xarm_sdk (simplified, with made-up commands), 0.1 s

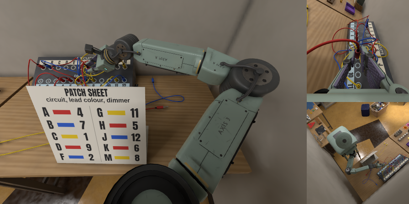R 730 264 1023, 34 79 -51, 86 -5 50, 15. Base. Head -2 47. Camera 236 -3 1311, 68 -2 -73, -3 -100 0
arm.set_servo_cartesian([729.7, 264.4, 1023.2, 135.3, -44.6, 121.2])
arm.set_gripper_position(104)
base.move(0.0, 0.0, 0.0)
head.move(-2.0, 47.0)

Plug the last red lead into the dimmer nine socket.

arm.set_servo_cartesian([729.6, 264.3, 1023.4, 135.3, -44.6, 121.2])
arm.set_gripper_position(0)
base.move(0.1, 0.0, 0.0)
